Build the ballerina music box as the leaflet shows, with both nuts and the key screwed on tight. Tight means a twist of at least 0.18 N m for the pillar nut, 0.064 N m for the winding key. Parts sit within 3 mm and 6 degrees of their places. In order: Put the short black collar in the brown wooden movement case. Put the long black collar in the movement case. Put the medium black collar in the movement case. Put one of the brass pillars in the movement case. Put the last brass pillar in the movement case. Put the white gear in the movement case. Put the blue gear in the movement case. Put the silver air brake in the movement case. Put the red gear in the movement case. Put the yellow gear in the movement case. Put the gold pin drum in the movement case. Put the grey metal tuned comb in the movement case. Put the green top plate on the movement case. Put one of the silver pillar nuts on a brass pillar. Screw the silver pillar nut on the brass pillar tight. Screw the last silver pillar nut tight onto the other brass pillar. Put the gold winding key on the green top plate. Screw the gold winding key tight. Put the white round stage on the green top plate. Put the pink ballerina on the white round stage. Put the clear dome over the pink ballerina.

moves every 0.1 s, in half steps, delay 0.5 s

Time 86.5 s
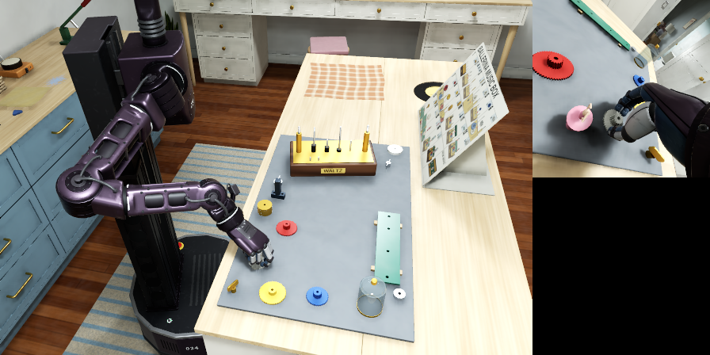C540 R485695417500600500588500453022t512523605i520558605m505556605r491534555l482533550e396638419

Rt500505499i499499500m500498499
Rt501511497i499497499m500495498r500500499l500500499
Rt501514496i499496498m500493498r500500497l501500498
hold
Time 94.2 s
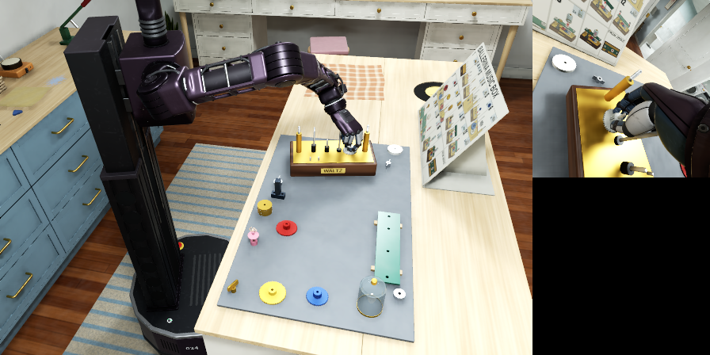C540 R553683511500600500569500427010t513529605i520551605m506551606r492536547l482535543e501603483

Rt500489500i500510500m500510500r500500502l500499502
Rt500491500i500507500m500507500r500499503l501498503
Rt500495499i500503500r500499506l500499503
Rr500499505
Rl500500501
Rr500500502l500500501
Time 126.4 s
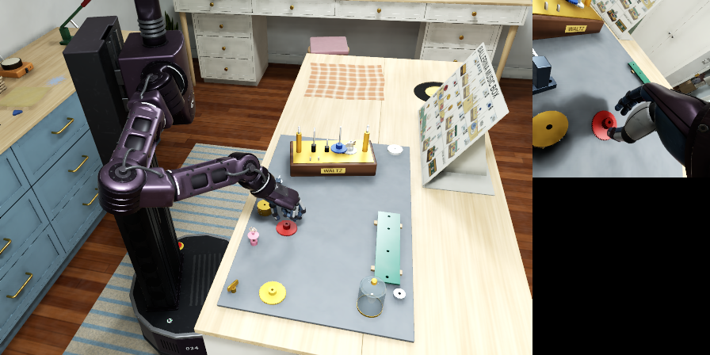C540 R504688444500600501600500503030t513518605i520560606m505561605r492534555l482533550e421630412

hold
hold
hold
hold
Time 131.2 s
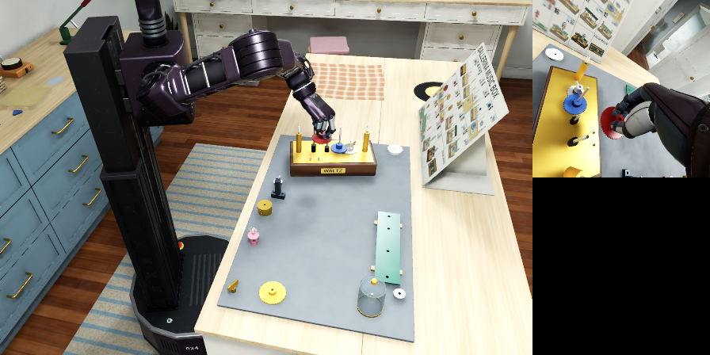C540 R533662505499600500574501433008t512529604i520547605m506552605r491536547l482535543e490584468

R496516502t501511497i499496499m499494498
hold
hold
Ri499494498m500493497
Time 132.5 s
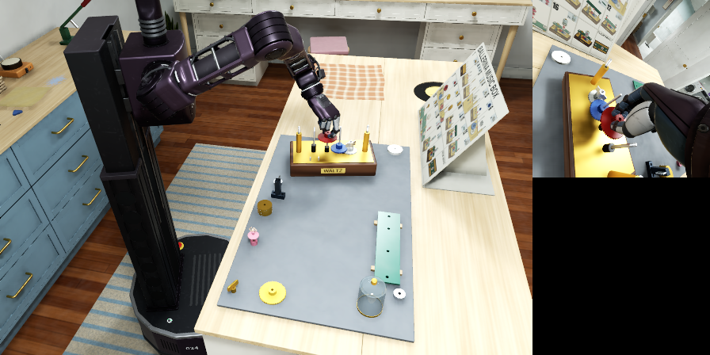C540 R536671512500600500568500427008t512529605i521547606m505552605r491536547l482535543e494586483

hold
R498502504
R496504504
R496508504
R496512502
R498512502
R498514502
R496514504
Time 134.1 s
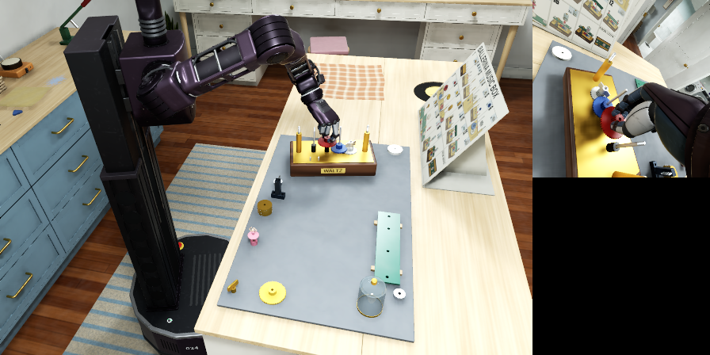C540 R536675512500600500568500427008t513529605i521547606m505552605r491536547l482535543e495588484

R496520502e511530481
R498518502e510526479
Re507520482
R496504502
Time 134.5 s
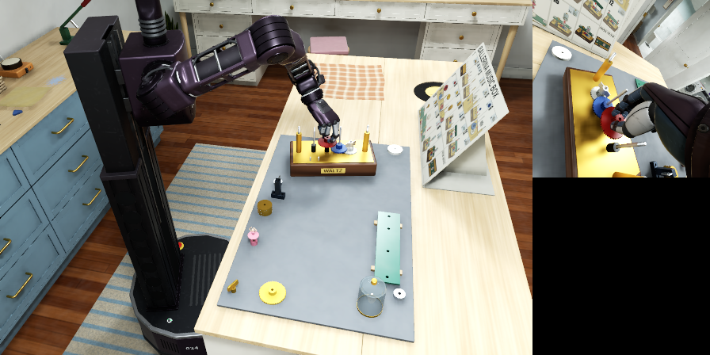C540 R536676512500600500568500427008t513529605i521547606m505552605r491536547l482535543e496589484

hold
hold
Rt501508498i498496499m500495498
Rt500503499i499499499m500498499
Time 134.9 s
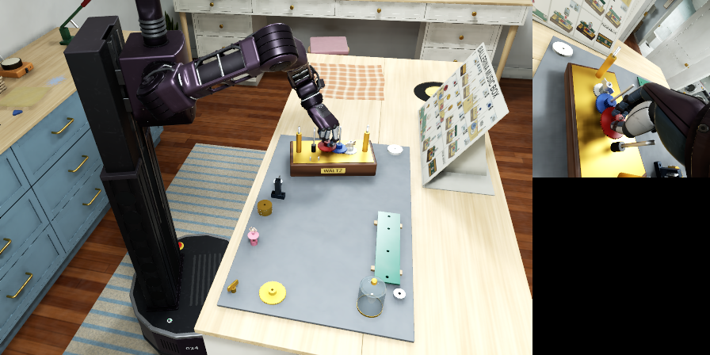C540 R536679512500600500568500427008t513529605i521547606m505552605r491536547l482535543e497593482

Rt500499500i500501500m500501500
Rt500497500i501503500m500503500
Rt500495500i500505500m500505500
Rt500492500i501512500m500509500r500500501l500500502
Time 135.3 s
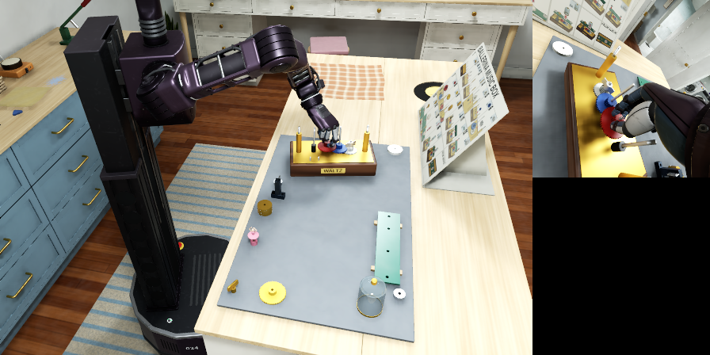C540 R536679512500600500568500427009t513528605i521547606m505552605r491536547l482535543e497593482

Rt500495499i499509499m500504500r500498505l500499502
Rt500497500i499505500m500501500r500499504l501498505
Ri499500500m500498500l500499503
Rr500498503
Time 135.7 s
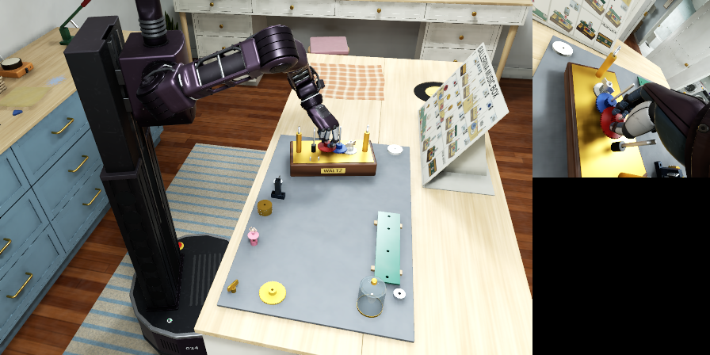C540 R536679512500600500568500427015t513525605i521551606m505555605r491536547l482535543e497593482

Rr500498503l500500501
Rt500501500l500500501
R498498504r500500501l500500501
R498480504r500501501l500500501
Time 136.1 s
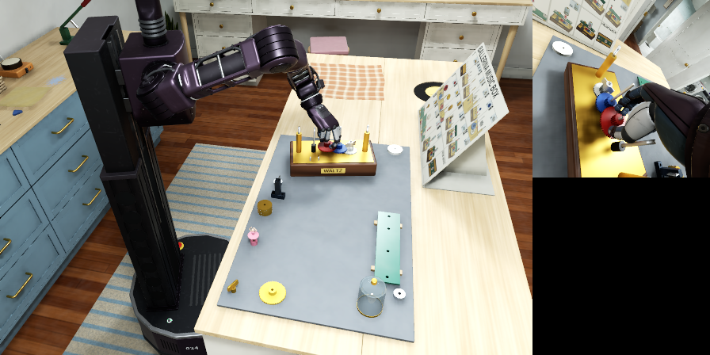C540 R536679512500600500568500427027t513520605i520559606m505559605r492535552l482533547e497593482

R498458502l500500501
R494434496e476458472
R489422483l501500501e466446467
R477444454500494500500e462456439
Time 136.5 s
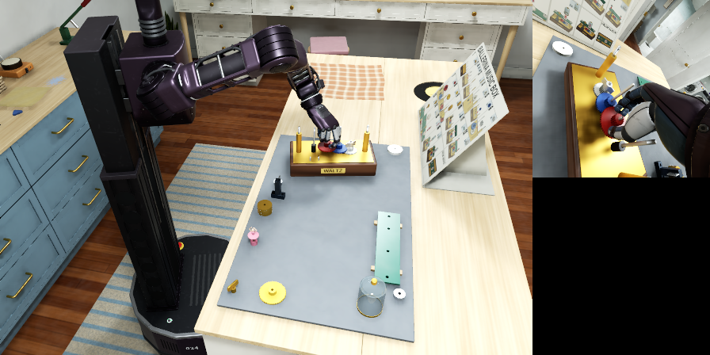C540 R536679512500600500568500427026t513520605i520558606m505558605r492533554l482533548e497593482

R468480423500488500500e465478409
R465508405500488502500
R463520401498488502500
R463526403498488500500
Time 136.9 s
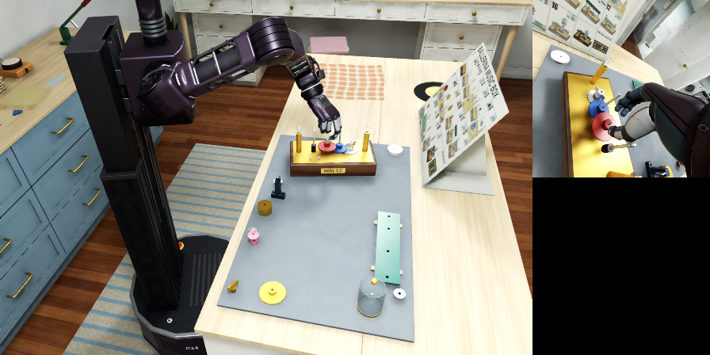C540 R536667510500600500568500427026t513520605i520558606m505558605r492534555l482533549e492584479

R461526407498488500500e451540380
R459526407500488500500e438566365
R459526403500488500500e422586360
R461526401500488500500e406598369
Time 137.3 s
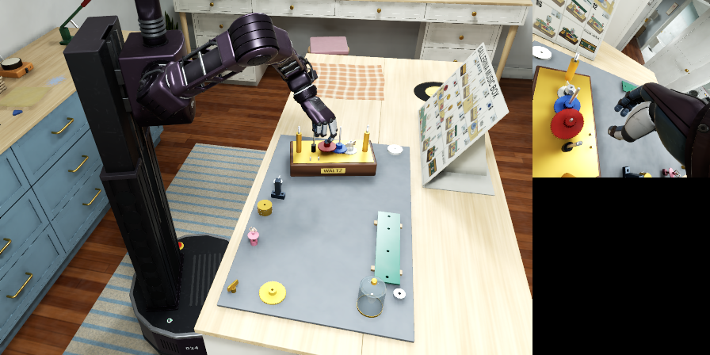C540 R529665492500600501575500433026t513520605i520558606m505558605r492534555l482533549e485581461

R461526403498490500500e390608383
R461526405498490500500e375622400
R461526405500488500500e365632424
R461528403500488500500
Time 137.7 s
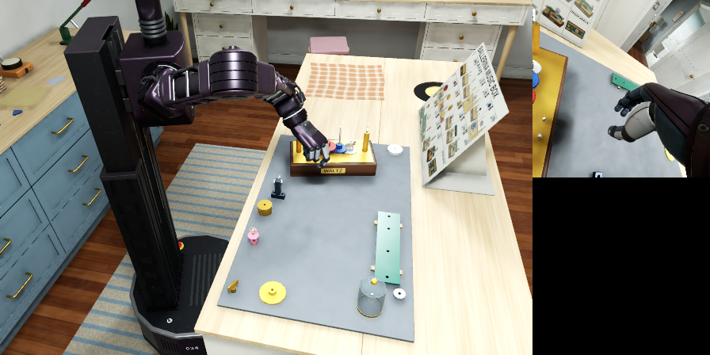C540 R522670472500600501580500440026t513520605i520558606m505558605r492534555l482533549e473592435

R461528403498488500500e376604475
R461526403498488500500e384572491
R459526401498488500500e404540503
R461524403500488500500
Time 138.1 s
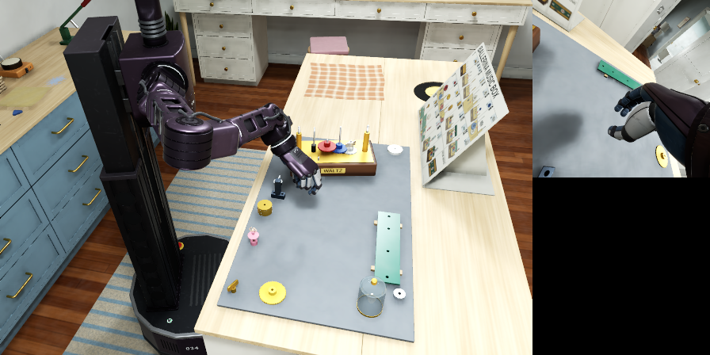C540 R514675451500600501585500448026t513520605i520558606m505558605r492534555l482533549e448616415

R461524403500488500500
R461524403498488500500
R463524405498488500500e461512509
R466522413498490500500
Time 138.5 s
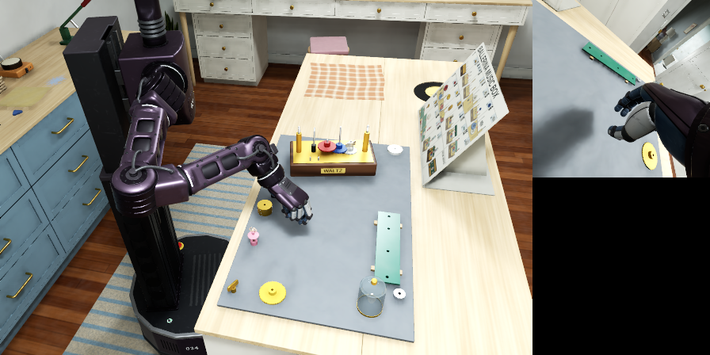C540 R507681430500600500589500455026t513520605i520558606m505558605r492534555l482533549e422634412

R468520423500490500500
R474516442500492500500
R483510463
R491504483498498500500
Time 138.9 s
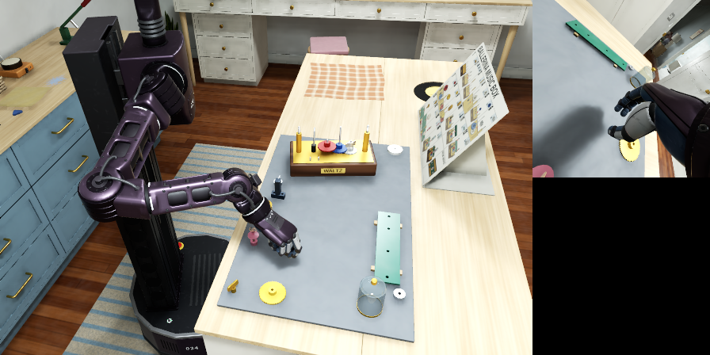C540 R499685409500600500593500463026t513520605i520558606m505558605r492534555l482533549e408638415

hold
hold
hold
hold
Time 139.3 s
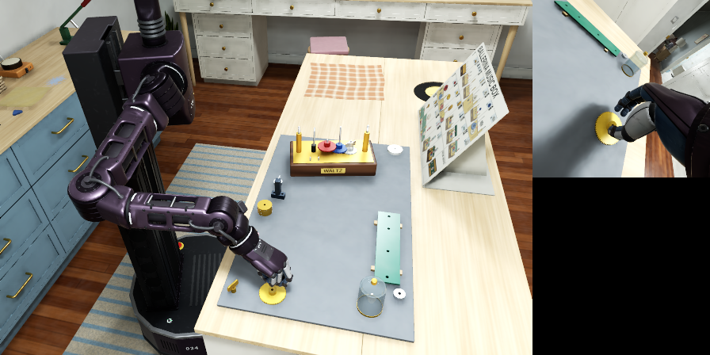C540 R494689396500600501595500468026t513520605i520558606m505558605r492534555l482533549e404638416

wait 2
R498516506
R497530508
R495536508
R496530506e520506496
R496518504
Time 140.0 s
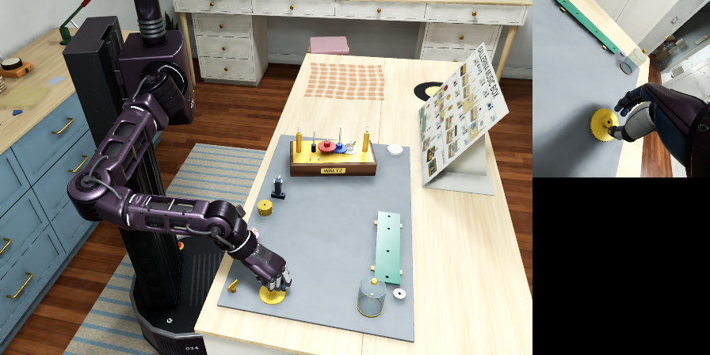C540 R494689395500600500595500469026t513520605i520558606m505558605r492534555l482533549e404638416

hold
hold
R498502504
hold
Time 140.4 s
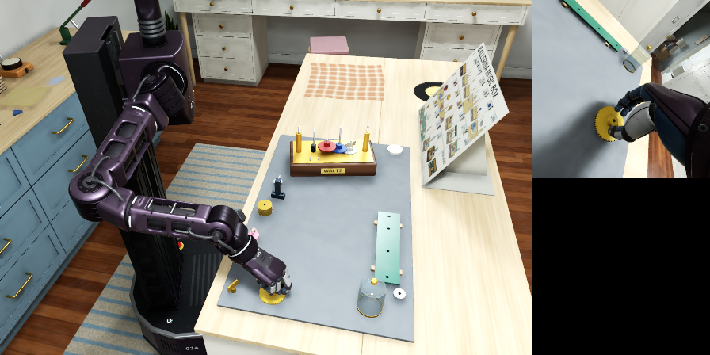C540 R494694395500600500595500469026t513520605i520558606m505558605r492534555l482533549e405639416

Rt500506500i500494500m500495500
hold
Rt500506500i500493500m500495500
Rt500507500i500493500m500495500
Ri500493500m500495500
Rt500503499i500497499m500499499
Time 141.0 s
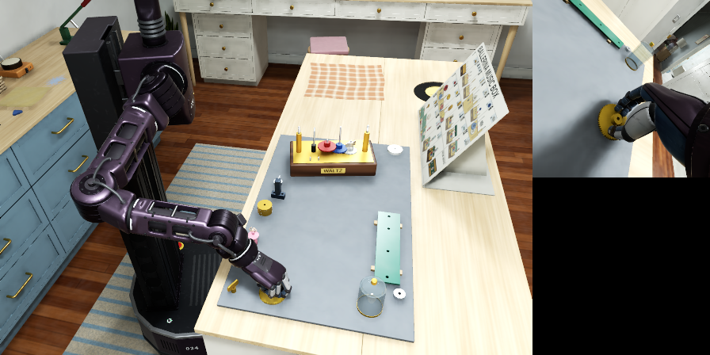C540 R494695395500600500595500469024t513521605i520557606m505557605r492534555l482533549e405639416

Rt500508497i499495498m500498498
Rt501514495i498493497m500495497r500500498l500500498
Rt501517494i498491497m500493497
Rr500500497
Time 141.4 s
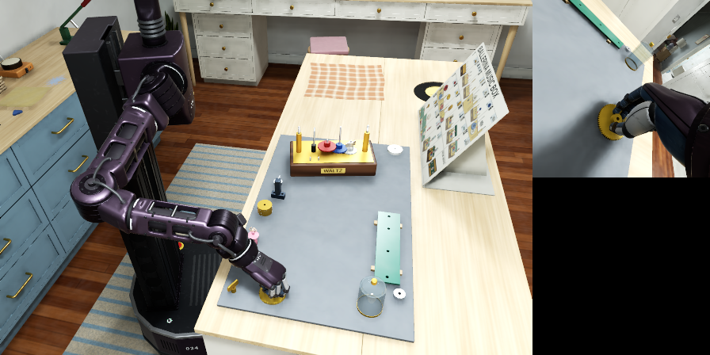C540 R494695395500600500595500469012t513527606i521550607m505552606r492534555l482533549e405639416

Rl500500498
Rr500500498
Rr500500498l501501498
hold
Rr500500498l500501498
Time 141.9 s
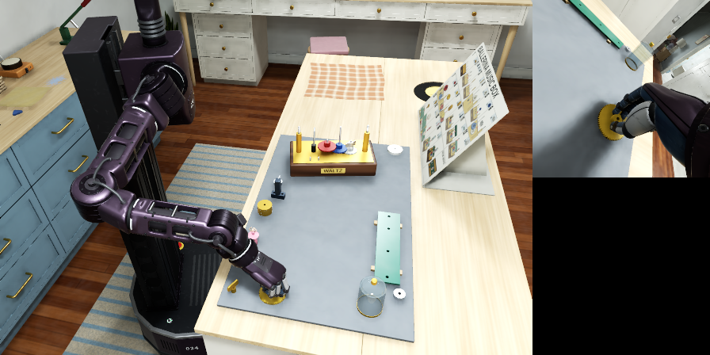C540 R494695395500600500595500469010t513528605i521550606m505551605r492534553l482533547e405639416

R498498506
R497482508r500500498l500500498
R501462514500498500500
R509456543500488500500
R516462575500476500500t503516495i498491497r500501499l500501499
R523468596500470500500e531492490
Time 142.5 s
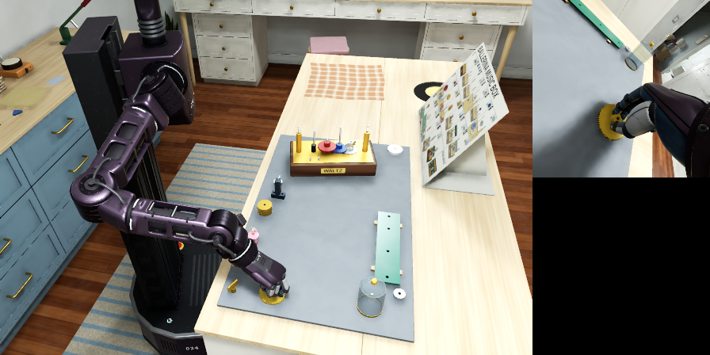C540 R494695395500600500595500469010t513528605i521550606m505551605r492534550l482535544e405639416

R524470604500468500500e539492489
R526472606500468500500e543488487
R526472608502468500500r499501499
R526472606502468500500
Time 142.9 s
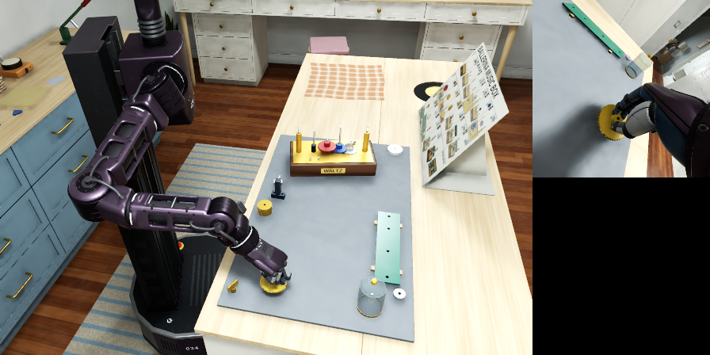C540 R496688403500600500597500477009t512528604i521549606m505551605r492534548l482535543e405637416

R524472606502468500500
R524474606500468500500
R524474608500468500500
R526472606502468500500
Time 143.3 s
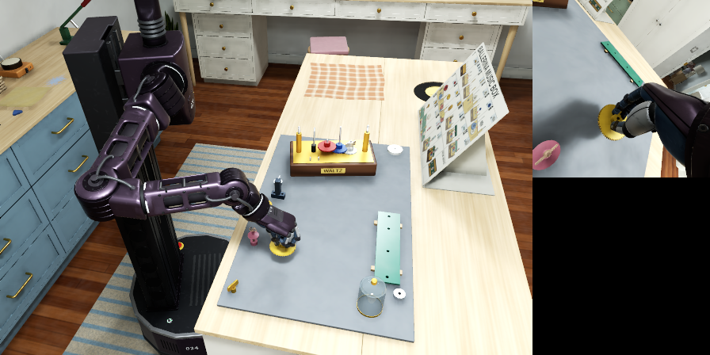C540 R502681424500600500600500499009t512529605i521549606m505551605r492535547l482535542e411636414

R524472606502468500500t504516494i497491496r500501500
R524472606500468500500
R524472606500468500500
R524472606502468500500
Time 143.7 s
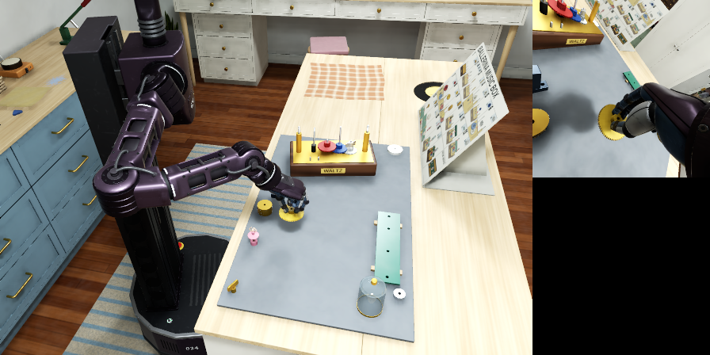C540 R508675446500600499598500522009t512529605i521549606m505551605r491535547l482535542e424630412

R524472608502468500500e592454529
R524474606500470500500e593450539
R526472606500470498500
R524474608500468498500
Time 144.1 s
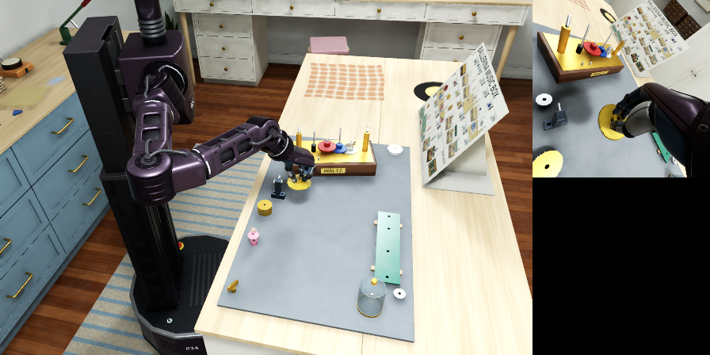C540 R514669467500600499590501544010t513529605i520550606m505551605r491536547l482535542e442623413

R522472606502468500500t502515495
R521474598502470500500
R520480588500474498500e558478554
R510502559500484498500
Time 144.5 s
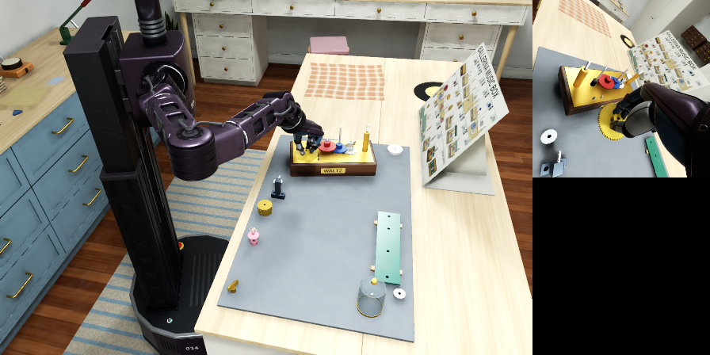C540 R520663488500600500578501562010t514529605i520550606m505551605r491536547l482535542e462613421

R502520528500492500500
R497520508
hold
hold
